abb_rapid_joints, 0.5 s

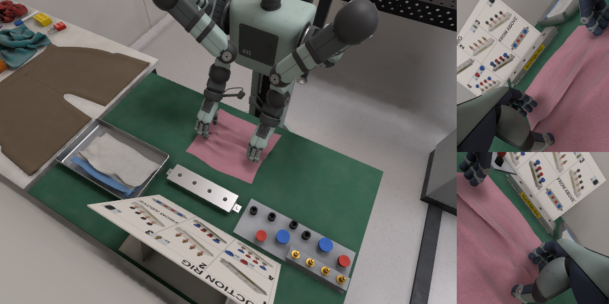R joints 130 2 60 129 65 16 31, 410 -27 24, 0 -1 -100, 100 1 0, 49, tips 12 8 105, 18 70 106, 4 71 106, -10 71 102. L joints 144 17 33 142 42 26 15, 412 156 24, 1 0 -100, -100 -2 -1, 50, tips 13 -8 104, 18 -70 105, 3 -71 105, -10 -71 102. Torso joints 619. Base. Camera 871 327 802, -45 -27 -85, -51 86 -1
T_ROB_R: MoveAbsJ [129.7,2.4,60.4,129.0,64.5,15.9,31.5], vmax, fine, tool0;
T_ROB_R: g_MoveTo 49.4;
T_ROB_R: Set_thumb [12.5,8.4,104.5];
T_ROB_R: Set_index [18.1,70.1,105.6];
T_ROB_R: Set_middle [3.8,70.8,105.6];
T_ROB_R: Set_ring [-10.2,71.0,102.2];
T_ROB_L: MoveAbsJ [144.2,17.1,32.7,141.9,41.6,25.6,15.3], vmax, fine, tool0;
T_ROB_L: g_MoveTo 49.7;
T_ROB_L: Set_thumb [12.6,-8.3,104.3];
T_ROB_L: Set_index [18.0,-70.4,105.2];
T_ROB_L: Set_middle [3.3,-70.7,105.0];
T_ROB_L: Set_ring [-10.3,-71.2,101.8];
Set_torso [619.0];
Set_base [0.0,0.0,0.0];

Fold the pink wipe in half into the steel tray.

T_ROB_R: MoveAbsJ [129.4,2.4,60.2,129.1,64.4,16.6,31.8], vmax, fine, tool0;
T_ROB_R: g_MoveTo 49.9;
T_ROB_R: Set_thumb [12.5,8.1,104.5];
T_ROB_R: Set_index [18.1,69.6,105.6];
T_ROB_R: Set_middle [3.8,71.1,105.6];
T_ROB_R: Set_ring [-10.2,71.6,102.2];
T_ROB_L: MoveAbsJ [143.7,16.6,32.6,142.1,41.8,26.5,16.0], vmax, fine, tool0;
T_ROB_L: g_MoveTo 49.9;
T_ROB_L: Set_thumb [12.2,-8.1,104.4];
T_ROB_L: Set_index [18.0,-70.6,105.2];
T_ROB_L: Set_middle [3.4,-71.0,105.0];
T_ROB_L: Set_ring [-10.3,-71.4,101.8];
Set_base [0.0,-0.2,0.0];
